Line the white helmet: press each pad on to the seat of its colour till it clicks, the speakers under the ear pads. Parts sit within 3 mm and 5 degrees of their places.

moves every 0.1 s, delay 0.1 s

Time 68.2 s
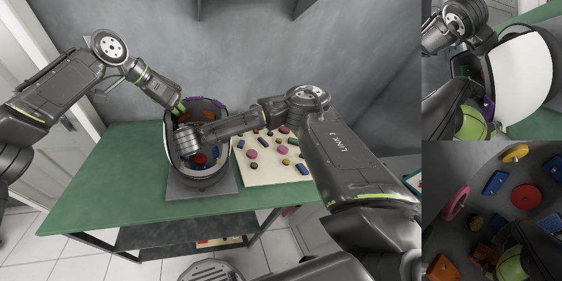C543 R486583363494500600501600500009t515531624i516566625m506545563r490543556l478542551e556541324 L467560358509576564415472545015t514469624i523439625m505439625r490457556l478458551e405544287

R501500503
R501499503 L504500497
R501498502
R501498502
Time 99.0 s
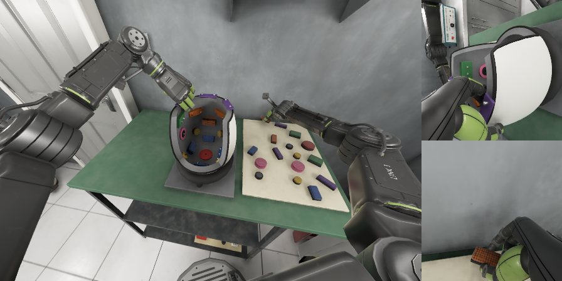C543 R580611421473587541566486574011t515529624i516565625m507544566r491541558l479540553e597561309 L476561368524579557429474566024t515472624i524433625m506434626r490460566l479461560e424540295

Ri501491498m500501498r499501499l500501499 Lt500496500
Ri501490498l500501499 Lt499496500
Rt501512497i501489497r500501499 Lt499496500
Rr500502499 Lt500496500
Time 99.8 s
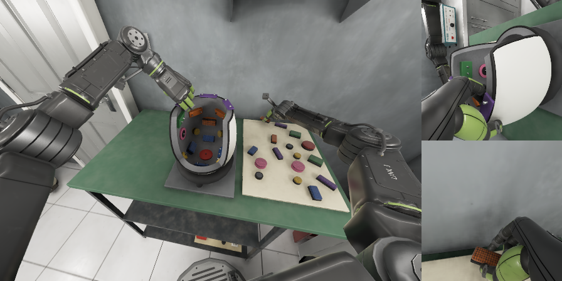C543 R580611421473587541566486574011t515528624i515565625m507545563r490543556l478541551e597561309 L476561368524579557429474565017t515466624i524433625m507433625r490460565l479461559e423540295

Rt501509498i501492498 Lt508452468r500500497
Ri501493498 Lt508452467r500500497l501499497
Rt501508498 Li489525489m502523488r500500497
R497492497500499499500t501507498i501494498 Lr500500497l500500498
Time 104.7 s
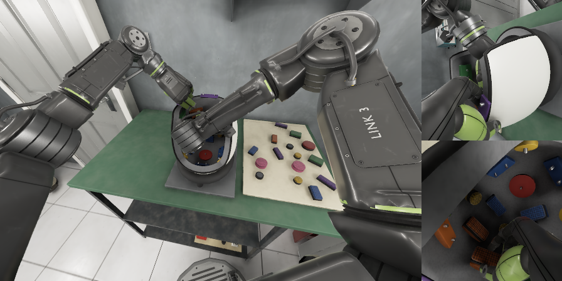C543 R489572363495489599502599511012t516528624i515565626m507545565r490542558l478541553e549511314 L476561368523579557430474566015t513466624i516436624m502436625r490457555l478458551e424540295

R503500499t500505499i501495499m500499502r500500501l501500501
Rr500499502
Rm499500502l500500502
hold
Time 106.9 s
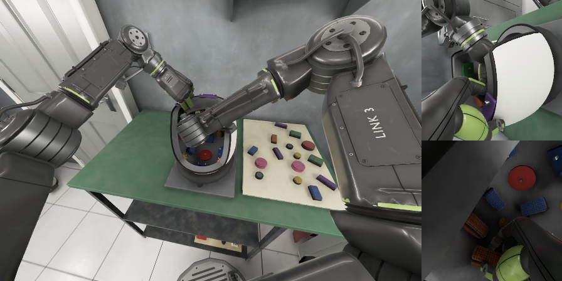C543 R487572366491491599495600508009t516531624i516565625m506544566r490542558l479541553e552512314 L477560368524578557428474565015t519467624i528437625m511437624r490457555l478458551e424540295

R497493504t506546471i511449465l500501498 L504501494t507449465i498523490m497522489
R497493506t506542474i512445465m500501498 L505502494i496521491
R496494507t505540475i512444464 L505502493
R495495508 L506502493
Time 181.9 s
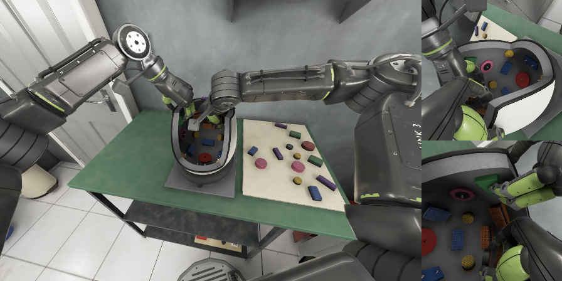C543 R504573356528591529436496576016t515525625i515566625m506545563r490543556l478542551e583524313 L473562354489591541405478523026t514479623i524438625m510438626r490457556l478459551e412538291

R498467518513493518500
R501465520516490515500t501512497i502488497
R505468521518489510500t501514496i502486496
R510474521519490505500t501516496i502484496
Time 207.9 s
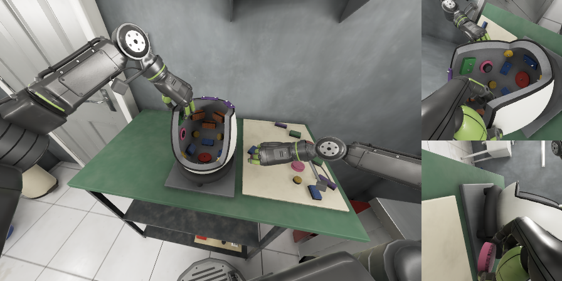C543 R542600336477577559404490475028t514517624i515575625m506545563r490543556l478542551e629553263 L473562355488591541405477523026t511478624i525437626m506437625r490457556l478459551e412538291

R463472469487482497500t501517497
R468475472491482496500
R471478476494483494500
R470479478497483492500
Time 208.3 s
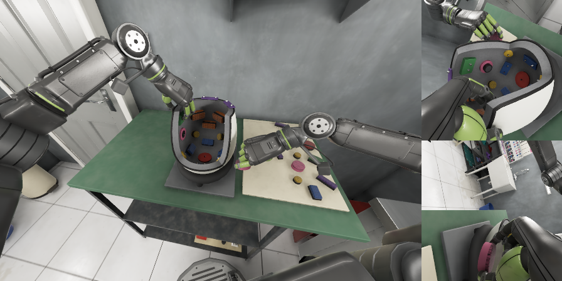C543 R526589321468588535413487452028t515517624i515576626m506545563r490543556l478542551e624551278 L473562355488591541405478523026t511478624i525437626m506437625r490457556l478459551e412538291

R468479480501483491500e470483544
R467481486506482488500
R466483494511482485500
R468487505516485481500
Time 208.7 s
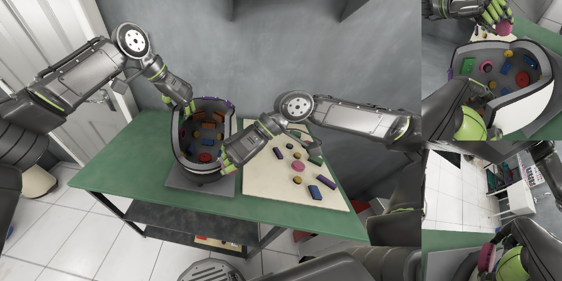C543 R513581313474592529428501431028t515517624i515576626m506545563r490543556l478542551e612544297 L473562354488591541405477523026t511478624i525437626m506437625r490457556l478459551e412538291

R474492515519489477500t501516498i502484497e441462535
R481497522519494475500e441462525
R487500526519498474500e443466517
R493503528519502473500
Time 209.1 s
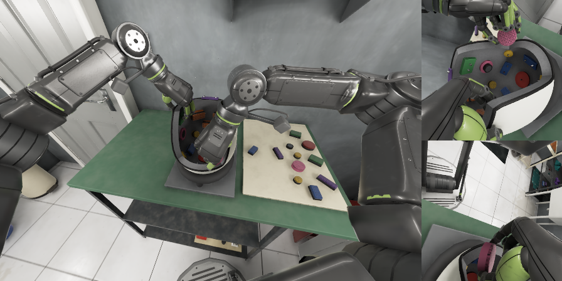C543 R503577320499587549448541425028t514517624i515576626m506545563r490543556l478542551e587528313 L473562354488591541405478523026t511478624i525437626m506437625r490457556l478459551e413538291

R497505529518505472500t501515497
R501508528517508472500
R503511526516509473500i501485497e445489502
R504512523515510475500t501516497i501484497
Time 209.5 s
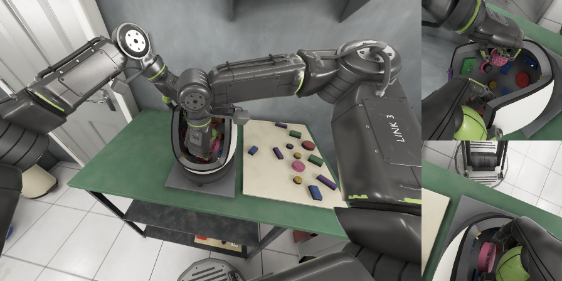C543 R502578334536564568469577445028t515517624i516576626m506545563r490543556l478542551e563518317 L473562354488591541405478523026t511478624i525437626m506437625r490457556l478459551e413538291

R505512521515511478500t501518497i501482496
R505512517513510482500t502519497i502481496 Lt507446469i495523490
R506510513510509487500
R508507509507507492500t501518497i502482497
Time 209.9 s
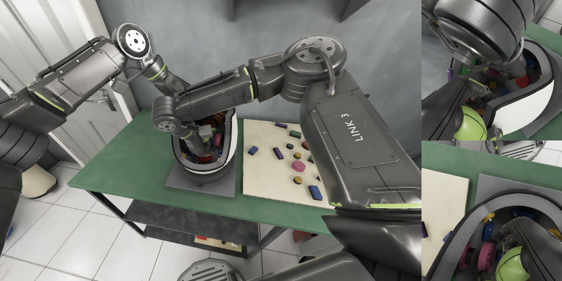C543 R505582344564531570491594467028t515517624i515576625m506545563r490543556l478542551e543518317 L473562354489591541405478523026t511478624i526437626m506437625r490457556l478459551e413538291

R509504505504504495500
R506502501t501516497i502484497
Rt501514498i502485497
Rt501512498i502487498
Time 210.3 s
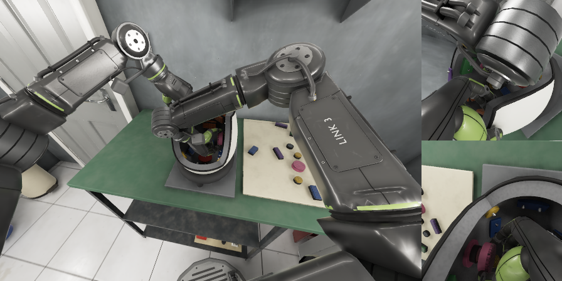C543 R507584346571520567498596474028t515517624i515576626m506545563r490543556l478542551e538521317 L473562354489591541405478523026t511478624i526437626m506437625r490457556l478459551e413538291

Rt500512498
Rt500513498
Rt500515497i501485497
R502500499t501517497i501484497
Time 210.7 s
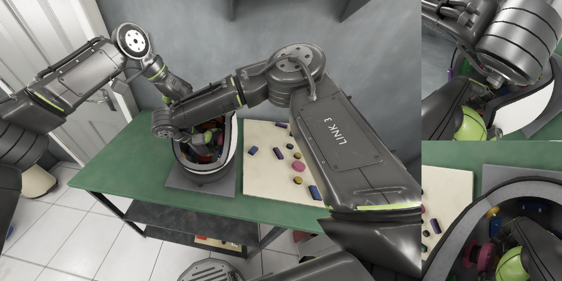C543 R507584346571520567498596473028t515517624i515576626m506545563r490543556l478542551e539521318 L473562354489591541405478523026t511478624i526437626m506437625r490457556l478459551e413538291

R503500499
Ri502483496
hold
hold
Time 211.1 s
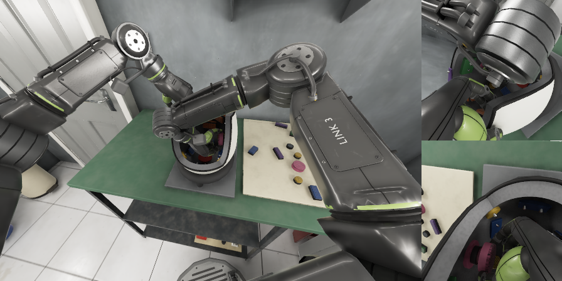C543 R508585346571520567498596473028t514517624i515576626m506545563r490543556l478542551e539521318 L473562354489591541405478523026t511478624i526437626m506437625r490457556l478459551e413538291

R503499499t501519496i502481496
R506499500500500501500t502523495i503478495
R506499500t502525495i503476495
R505499499t502524495
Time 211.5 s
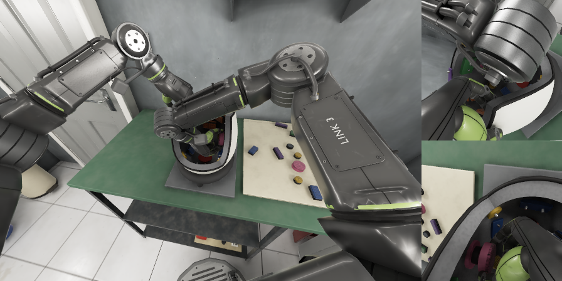C543 R509585347571521567497596473028t514517624i515576625m506545563r490543556l478542551e540520318 L473562354489591541405478523026t511478624i526437626m506437625r490457556l478459551e413538291

R505500498
R506499498t502521496i502478495 Lt508446470i494522491
R506499499t502518497i502481496
R506499499t501515498i501484497
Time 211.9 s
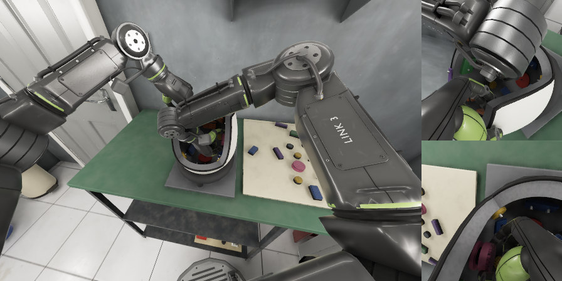C543 R511585346571521567497596473027t514518624i515576626m506545563r490543556l478542551e542520318 L473562354489591541405478523026t511478624i525437626m506437625r490457556l478459551e413538291

R505500498t501513498i501486497 Lt508445469i496525489
R504499498t501512498i501487497
R503499499i501488498
Rt502514498i502486498 Lt509446470i499528488
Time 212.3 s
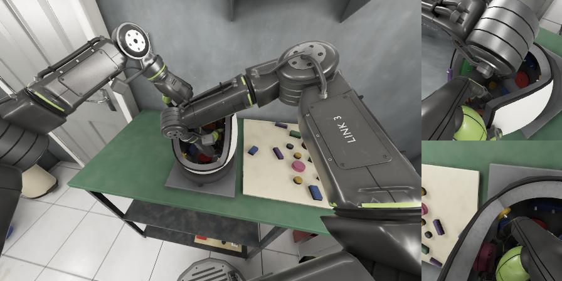C543 R513585346571521568497596473028t514517624i515576625m506545563r490543556l478542551e544520318 L473562354489591541405478523026t510478623i520436625m506437625r490457556l478459551e413538291

Rt503520496i503481496
Rt503523495i503477495
Rt502517497i502483497 Li496525489
Rt500506499i500494499
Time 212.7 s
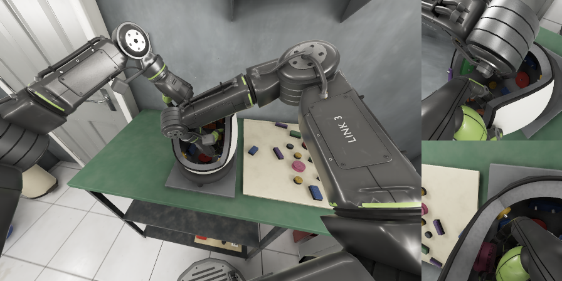C543 R513585346571521567497596473028t514518624i515576625m506545563r490543556l478542551e544520318 L473562354489591541405478523026t512478624i524437626m506437625r490457556l478459551e413538291

Rt500498500i500501500
Rt500496500i500503500 Lt508445469i497526488m499525486
Rt500495500i500505500
Rt501494500i500507500m500499505r500499502l501498502 Lt508446470i496525490m499525487
Rt501496500i500505500m500499506r500498506l500499503 Li491518493m501523488
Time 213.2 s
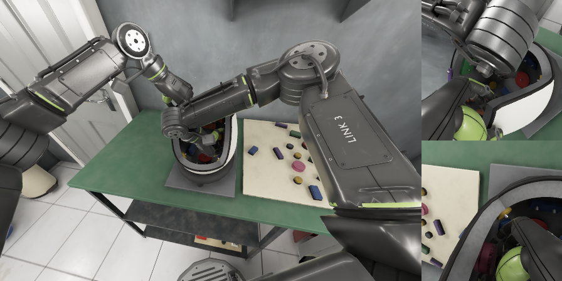C543 R513585346571521567497596473033t513514624i514579625m506545563r490543556l478542551e544520318 L473562354489591541405478523026t511478624i530438625m504438625r490457556l478459551e413538291

Ri501502500m500500506r500499504l501498506
R500499499t501500500i501501500m500500506r500499503l500499504 Lt509445469i493521491
R496499500m500500505r500500502 Li494523490m503522489
R492499500m500499504l500500502e489500498
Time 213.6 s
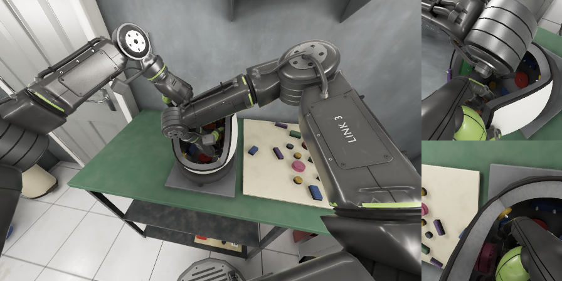C543 R513585346571521567497596473039t514510624i515583625m506544570r490541561l479540556e544520318 L473562354489591540405478523026t508478623i526436626m501437625r490457556l478459551e413538291

R490498500r500500502
R490496501m500500501r500500502 Li496525489
R494496501m500500501r500500502l500500502
Rr500500502
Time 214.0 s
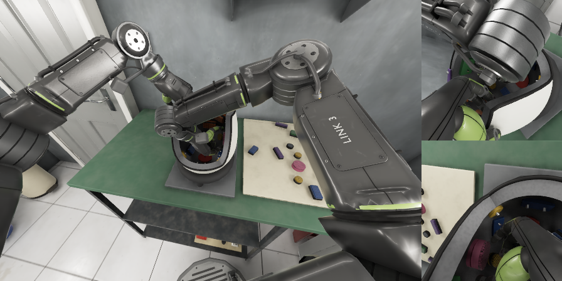C543 R509584347571521567497596473038t515510624i515584625m506543574r490541563l478540558e540520317 L473562354489591540405478524026t508477623i524436626m502436625r490457556l478459551e413538291

Li495524490
Rt500506500i500494500r500499502
Rt500512500i500488500
Rt500512500i500488500
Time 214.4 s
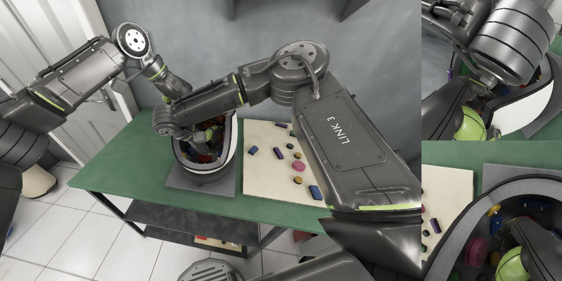C543 R508583347571521567497596473034t515513624i515581625m506543574r490540566l478540560e539520317 L473562354489591540405478523026t508478623i526437626m502437625r490457556l478459551e413538291

Rt500510500i500488500 Li494523491
Rt500508500i500495500
Rt500502500i500495500
Rt500502500 Li496525489
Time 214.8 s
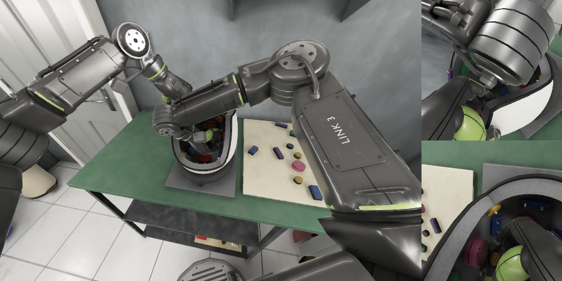C543 R508583347571521567497596473015t515525624i515569625m506543574r490540566l478540560e540520317 L473562354489591540405478524026t508477623i524436626m502436625r490457556l478459551e413538291

Rt500503499i500495499r500500499
Rt501517495i502482494m500500497r500500498l501500498
Rt501505499i501494499m500500499r500500499l501500500
Rt501514496i502486496m500500498r500501498l501500498
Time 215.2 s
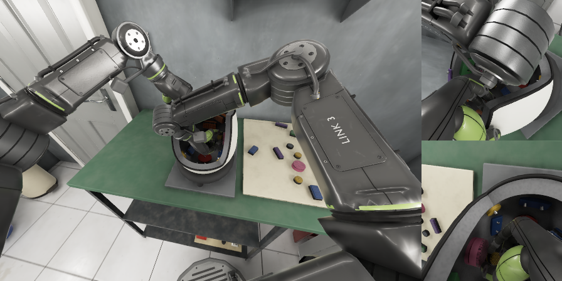C543 R508583347571521567497596473001t515534622i516557623m506543573r490540565l479540559e539520317 L473562354489591540405478524026t508477623i524436626m502436625r490457556l478459551e413538291

R503499499t499492503i498511503m500500502r500500501l500500501
R504499499
R505500499 L500500499
R506500498t500495501 L498499499
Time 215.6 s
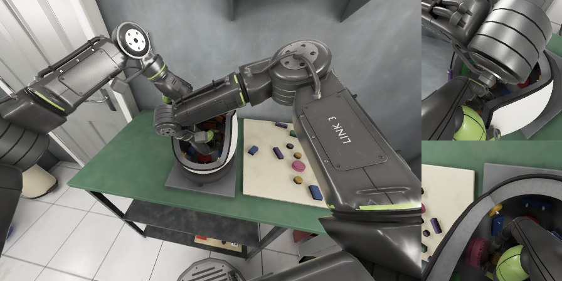C543 R509583347571521567497596473007t515530624i515562624m506543574r490540566l479539559e540519317 L473562354489591540405478524026t507477623i524436626m502436625r490457556l478459551e413538291

R508500498i499505501 L496498499
R510500498 L495498499
R512501498i499507502 L495497499
R513501498i499508502 L494497499t512449470i495529488m504526487
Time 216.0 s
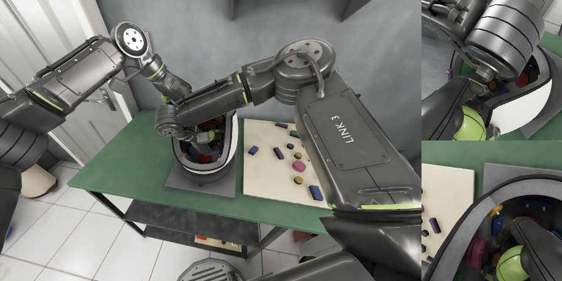C543 R509583347570522568496596474009t514528624i516561624m506543574r490540566l479540559e542519317 L473562354490591540405479525026t508474623i524433626m501434626r490457556l478459551e413538291

Rt501500500i499510503
Ri499511503 Li494529489m504528487
Rt502501500i499512503 L495497499i490525491
Ri499513503
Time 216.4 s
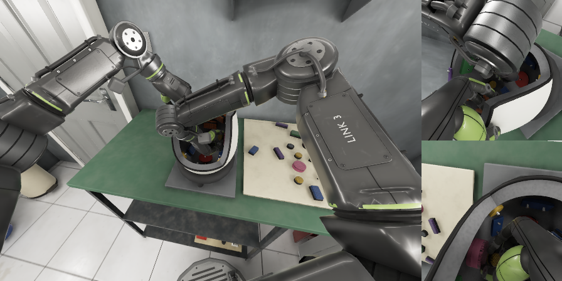C543 R510583346569522569495596474010t514527624i516560624m506543574r490540566l479540559e543519317 L473561354490591540405479524026t509474623i531433626m503433626r490457556l478459551e413538290

Rt502497500i499518503 L497497498i490527490m502530486
R506500499500501499500i499520502 L502499498t512451471i491529489m501531485
R499498498500500500500t502496500i499521502 L506501498
R493495493498499503500i500514500 L507501498i495531487m502530485
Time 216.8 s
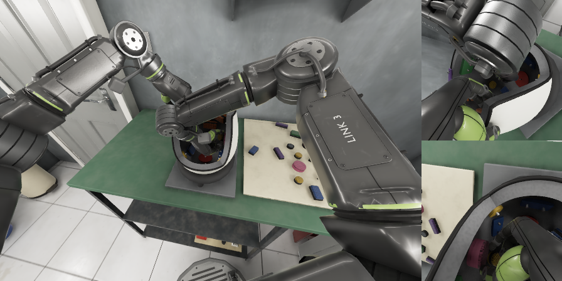C543 R510583346570522568495596474019t515525624i514575626m506543574r490540566l479540559e543519317 L473561354490591540405479524026t509474623i523433627m504433626r490457556l478459551e413538291

R488491486496499506500t500494500i500501499 Lt511449470i497530487
R489486475492500510500t499496500i500494499
R492483467488501513500i501493499e516490497
R497484464486502515500i500495500
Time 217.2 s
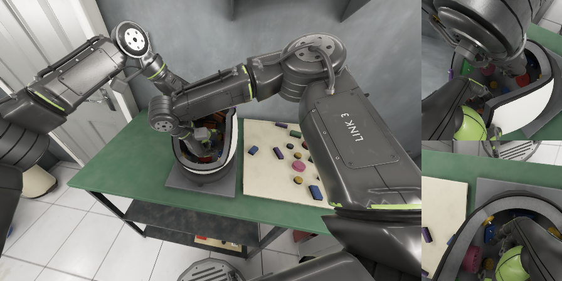C543 R504580338566536566484592465025t516520624i515578626m506543574r490540566l479540559e544517317 L473561354489591541405478524026t511476623i524435626m505435626r490457556l478459551e413538291

R502486463486502516500 Li496527488
R510489463484503516500i500499500
R517493465483503516500
R527499473484502515500 Lt511447470i499530487m501526486
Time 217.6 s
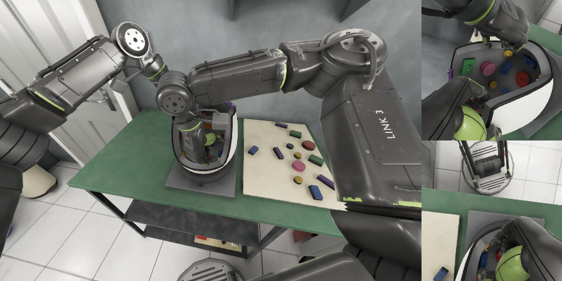C543 R506575322555564553463576447024t515520624i515574626m506543574r490540566l479540559e557515316 L473561354489591541405478524026t509476623i520435626m504435626r490457556l478459551e413538291

R536505481486501514500e560519495 L503501498
R544512488488500514500e567524488
R548515494490500515500e571530479 Lt510447470i497527488m502525488
R548517497492499515500e570535471
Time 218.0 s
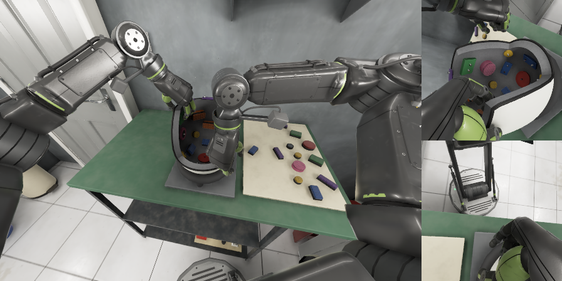C543 R521580315539584539448554434024t515520624i515574625m506543574r490540566l479540559e583523313 L473561354489591541405478524026t510477623i524436626m503436626r490457556l478459551e413538291

R547518499495499516500e565536462
R545518502497500516500 Li498529487m500527486
R544518503499501517500
R544518503502501518500
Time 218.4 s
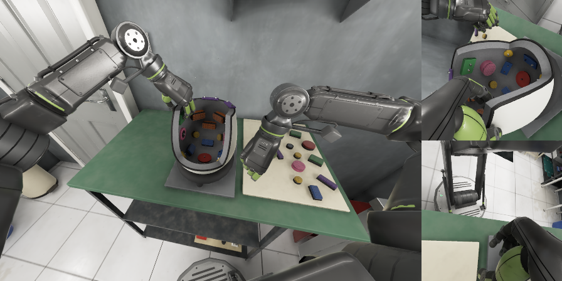C543 R540589315516593533438535430024t515520624i515574625m506543574r490540566l479540559e611539296 L473561354489591541405478523026t511477623i525436626m505436626r490457556l478459551e413538291

R544518503504501520500 Li494523491m501525487
R545518504507502521500
R546518505510504522500
R547518506513505523500e510523428 Li495524490
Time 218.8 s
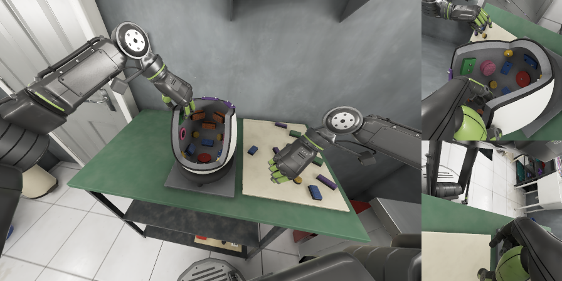C543 R558597318487591540428519434024t515520624i515574625m506543574r490540566l479540559e628552266 L473562354488591541405477523026t510477623i525436626m503437626r490457556l478459551e412538291

R548519507516507523500
R544517507517509521500
R538515506516509518500
R530513505514508514500
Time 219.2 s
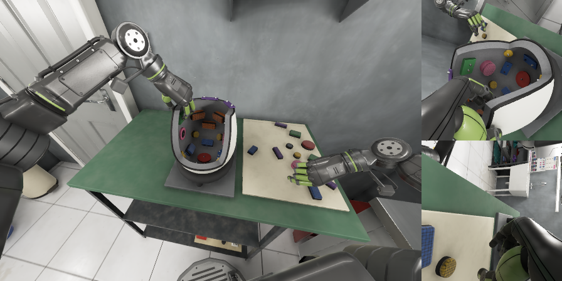C543 R578604322465571562416506446024t515520624i515574625m506543574r490540566l479540560e630561237 L473562355488591541405477523026t510478623i525436626m503437626r490457556l478459551e412538292

R523513504512508511500
R512513502507505506500
R503512500
R499506499
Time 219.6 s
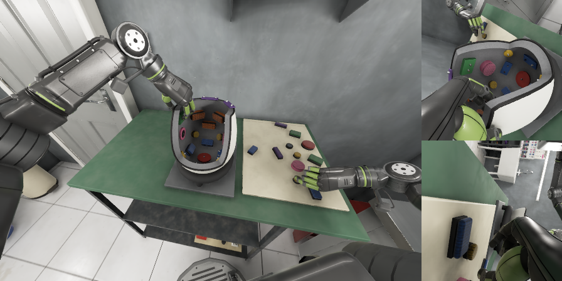C543 R586610324462556574411501454024t515520624i515574625m506543574r490540566l479540560e627569229 L473562355488591541405477523026t510478623i525436626m503437626r490457556l478459551e412538292

R499501498
hold
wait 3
R498498499
hold
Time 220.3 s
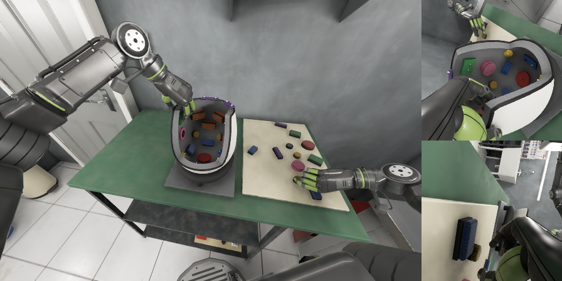C543 R586611324462556574411501454024t515520624i515574625m506543574r490540566l479540559e627569229 L473562355488591541405477523026t510478623i525436626m503437626r490457556l478459551e412538292

hold
hold
R500504499
R500509499
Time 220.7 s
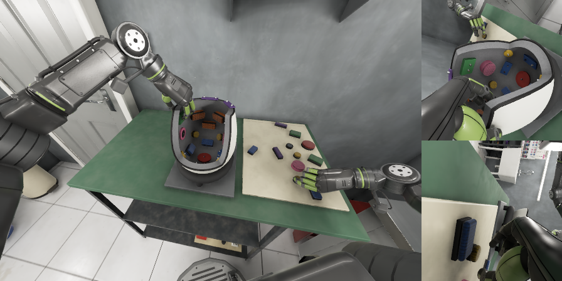C543 R586611324462556574411501454024t515520624i515574625m506543574r490540566l479540559e627569229 L473562355488591541405477523026t510477623i525436626m503437626r490457556l478459551e413538292

R500511499
R500510499500500500500t500501500i500499500
R500508499t500509499i501491499m500500499r500500499l500500499
R499505498t500505500i500495500m499500500r500501500l500499500
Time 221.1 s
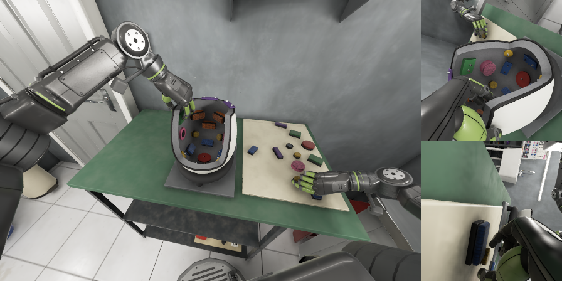C543 R586616324462556574411501454023t515520624i515574625m506543574r490540566l479540559e627570230 L473562355488591541405477523026t510478623i525436626m503437626r490457556l478459551e413538292

R499502498t500504500i500496500
Rt500503500i500497500r500500501
R500499499i500496500
Rt501519494i502481494m501500499r500500499l501501499
